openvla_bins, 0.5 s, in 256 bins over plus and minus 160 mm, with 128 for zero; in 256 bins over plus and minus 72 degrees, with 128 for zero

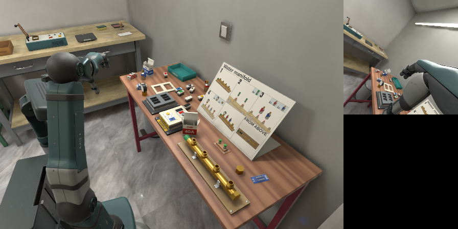R -248 -129 710, 1 40 92, 10 -91 39, 90, tips 15 -6 124, 21 99 126, 4 100 125. Base. Camera 721, -1 -78 -62

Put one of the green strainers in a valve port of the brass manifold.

198 144 175 117 146 145 128 128 142 128 128 113 128 128 114 128 128 128 128
